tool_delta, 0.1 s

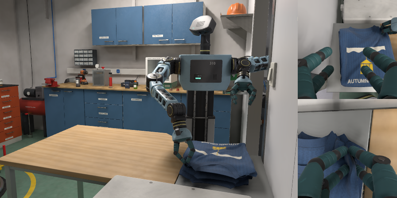R 160 421 997, 16 89 -43, -94 27 20, 0, tips 18 -7 132, 19 9 132, -19 16 130, -19 -3 130. L 448 192 1167, -23 68 -69, -95 0 32, 50, tips 19 33 131, 19 -33 131, -19 -33 131, -19 33 131. Base. Camera 493, 0 16 99, 100 0 0

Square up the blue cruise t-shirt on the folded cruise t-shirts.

R499503499t500514493i500480490m500487495r500515492 L500500500500500500501t500499500i500499500m500500500r500501500 B500500500
